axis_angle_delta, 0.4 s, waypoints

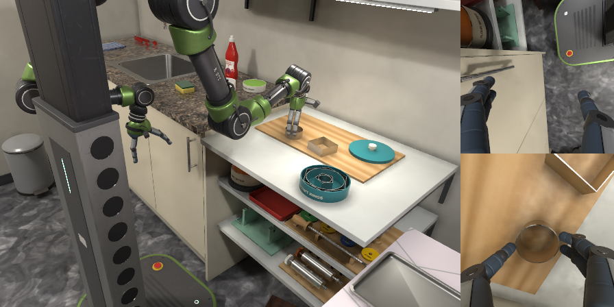R 644 -189 909, 0 0 -100, -92 -40 0, 70, tips 0 -44 145, 12 42 147, -12 44 147. L 214 180 825, 34 -10 -94, -89 28 -35, 126, tips 0 75 145, 12 -74 147, -12 -74 147. Base. Camera -460 -886 1526, 63 59 -50, 70 -72 2

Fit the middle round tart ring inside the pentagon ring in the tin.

right position: 0.0 0.0 -0.2; gripper: 5.0; thumb: 0.0 0.9 -0.1; index: 0.0 -0.7 -0.1; middle: 0.0 -0.7 -0.1
left position: 0.0 0.0 0.0
base: 0.0 0.0 0.0
